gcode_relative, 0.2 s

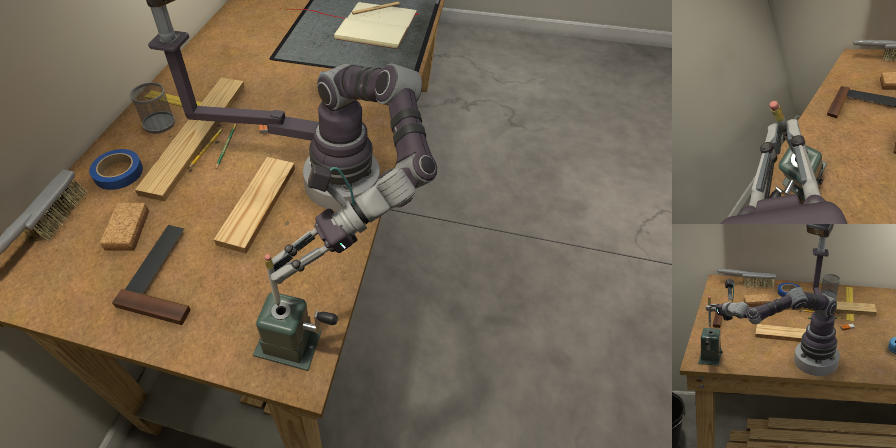R 394 26 1126, 59 -69 -42, -76 -65 0, 8. Camera 714 209 1646, -61 -19 -77, -28 96 -2

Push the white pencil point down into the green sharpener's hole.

G91 G1 X-1.6 Y-0.5 Z-15.1 A0.2 B0.5 C0.0 S0.0
